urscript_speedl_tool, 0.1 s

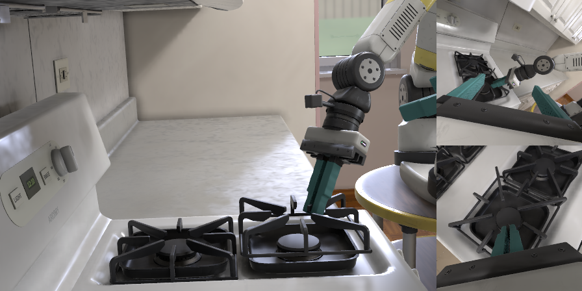R 154 329 1015, -38 85 -37, -70 0 71, 6. L 306 124 898, -66 35 66, 62 -24 75, 110. Camera 1307, -1 20 98, 100 5 0

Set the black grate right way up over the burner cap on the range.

speedl(in_tool([-0.046, 0.001, 0.074, 0.00, 0.00, 0.00]), a=5) # right
rq_move(255) # right
speedl(in_tool([0.000, 0.000, 0.000, 0.00, 0.00, 0.00]), a=5) # left
rq_move(0) # left
